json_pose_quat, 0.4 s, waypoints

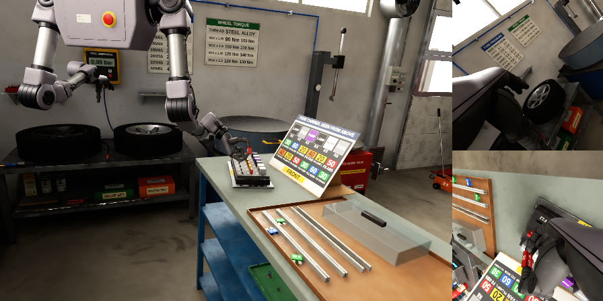R 192 -509 144, -6 -100 -2, -33 4 -94, 13, tips 14 26 108, 22 64 110, 5 45 63, -12 43 56, -28 40 51. L 408 288 310, 47 8 -88, -88 10 -46, 96, tips 15 12 123, 26 -105 124, 5 -106 125, -16 -106 122, -40 -102 103. Base. Camera -1004 -588 508, 94 14 -29, 17 -98 5
{"right": {"position": [0.192, -0.509, 0.144], "rotation": [0.139, 0.097, -0.708, 0.685], "gripper": 0.013, "thumb": [0.014, 0.026, 0.108], "index": [0.022, 0.064, 0.110], "middle": [0.005, 0.045, 0.063], "ring": [-0.012, 0.043, 0.056], "little": [-0.028, 0.040, 0.051]}, "left": {"position": [0.408, 0.288, 0.310], "rotation": [0.207, -0.657, 0.712, -0.135], "gripper": 0.096, "thumb": [0.015, 0.012, 0.123], "index": [0.026, -0.105, 0.124], "middle": [0.005, -0.106, 0.125], "ring": [-0.016, -0.106, 0.122], "little": [-0.040, -0.102, 0.103]}, "base": [0.000, 0.000, 0.000]}

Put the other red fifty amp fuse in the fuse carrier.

{"right": {"position": [0.217, -0.496, 0.136], "rotation": [0.175, 0.235, -0.703, 0.648], "gripper": 0.000, "thumb": [0.016, 0.037, 0.105], "index": [0.021, 0.052, 0.103], "little": [-0.028, 0.041, 0.051]}}
